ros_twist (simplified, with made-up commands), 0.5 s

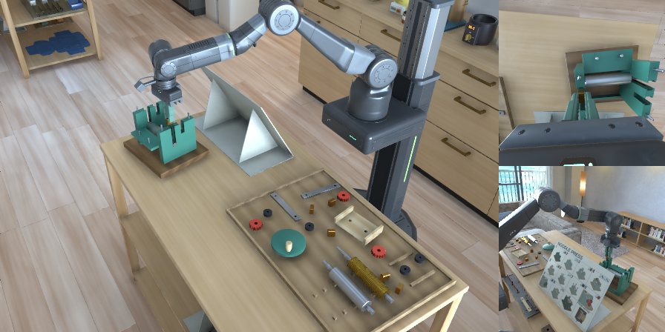R 743 -227 191, 0 0 -100, 16 -99 0, 11. Base. Camera 1235 1060 1073, -41 -66 -63, -85 53 0

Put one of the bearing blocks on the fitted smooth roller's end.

twist: {linear: {x: -0.005, y: 0.001, z: -0.022}, angular: {x: 0.01, y: 0.02, z: 0.02}}
gripper: {position: 0.000}
cmd_vel: {linear: {x: 0.000, y: 0.000}, angular: {z: 0.000}}
